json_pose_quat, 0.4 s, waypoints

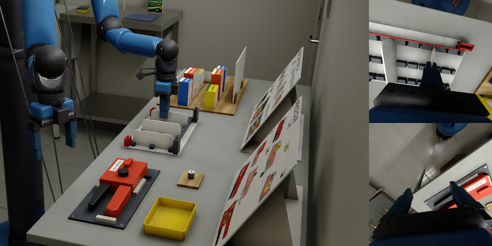R 281 -557 125, 0 -1 -100, 48 88 0, 94. L 443 -39 47, 0 0 -100, 4 100 0, 2. Base. Camera 805 -1631 683, -17 91 -38, 98 20 6
{"right": {"position": [0.281, -0.557, 0.125], "rotation": [0.002, 0.248, 0.969, -0.002], "gripper": 0.094}, "left": {"position": [0.443, -0.039, 0.047], "rotation": [0.000, -0.018, -1.000, 0.001], "gripper": 0.002}, "base": [0.000, 0.000, 0.000]}

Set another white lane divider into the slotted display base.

{"left": {"position": [0.443, -0.039, 0.046], "gripper": 0.017}}
